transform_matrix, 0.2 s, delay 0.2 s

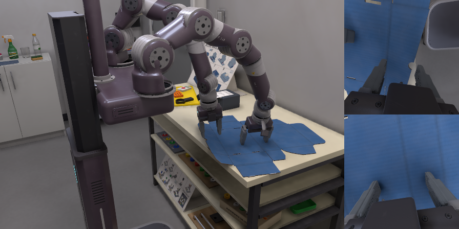R 517 -114 19, 10 33 -94, 96 -28 0, 94. L 354 -33 59, 11 5 -99, -95 30 -9, 60. Base. Camera -246 -1011 635, 37 84 -39, 91 -41 -4
right matrix: 0.262 0.960 0.095 0.517 0.903 -0.279 0.328 -0.114 0.342 0.000 -0.940 0.019; gripper: 0.094
left matrix: -0.288 -0.951 0.114 0.354 -0.954 0.296 0.051 -0.033 -0.082 -0.094 -0.992 0.059; gripper: 0.060
base: 0.000 0.000 0.000

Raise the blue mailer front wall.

right matrix: 0.265 0.961 0.084 0.516 0.902 -0.278 0.330 -0.113 0.340 -0.012 -0.940 0.005
left matrix: -0.288 -0.950 0.124 0.369 -0.952 0.297 0.068 0.025 -0.101 -0.099 -0.990 0.021
